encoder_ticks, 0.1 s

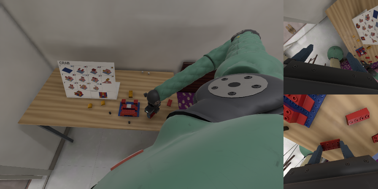R joints 53 74 -106 134 42 -64 66, 364 -345 779, 0 0 -100, 12 -99 0, 56. L joints 109 57 -95 107 103 -98 50, 733 322 1315, 0 0 -100, 0 -100 0, 110. Torso joints 803. Head -39 54. Camera 116 -47 1552, 45 -37 -82, -63 -78 0
2656,2893,837,3576,2531,1324,2804,56,3284,2698,971,3261,3215,938,2615,110,803,1603,2667

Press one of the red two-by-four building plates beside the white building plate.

2725,2854,827,3553,2596,1304,2648,47,3285,2699,972,3262,3216,937,2616,110,802,1604,2667
